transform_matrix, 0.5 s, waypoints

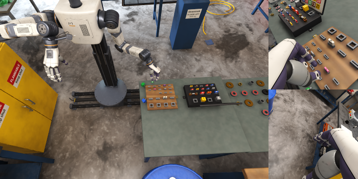R 521 19 1381, 0 0 -100, 100 0 0, 96, tips 15 -12 123, 21 106 124, 4 106 125, -13 107 122, -28 104 102. L 290 551 1003, 40 -7 -91, -17 -99 0, 2, tips 15 -34 124, 16 -59 125, 6 -44 74, -10 -40 66, -21 -39 60. Base. Camera 983 482 2019, -50 -7 -86, -8 100 -4
right matrix: 0.001 1.000 -0.001 0.521 1.000 -0.001 -0.001 0.019 -0.001 -0.001 -1.000 1.381; gripper: 0.096; thumb: 0.015 -0.012 0.123; index: 0.021 0.106 0.124; middle: 0.004 0.106 0.125; ring: -0.013 0.107 0.122; little: -0.028 0.104 0.102
left matrix: 0.900 -0.169 0.402 0.290 -0.155 -0.986 -0.069 0.551 0.408 0.000 -0.913 1.003; gripper: 0.002; thumb: 0.015 -0.034 0.124; index: 0.016 -0.059 0.125; middle: 0.006 -0.044 0.074; ring: -0.010 -0.040 0.066; little: -0.021 -0.039 0.060
base: 0.000 0.000 0.000

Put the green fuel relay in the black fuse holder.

right matrix: 0.001 1.000 0.000 0.521 1.000 -0.001 0.000 0.019 0.000 0.000 -1.000 1.381
left matrix: 0.900 -0.169 0.401 0.290 -0.154 -0.986 -0.069 0.551 0.407 0.000 -0.914 1.003; index: 0.015 -0.060 0.125
base: 0.004 -0.030 0.144
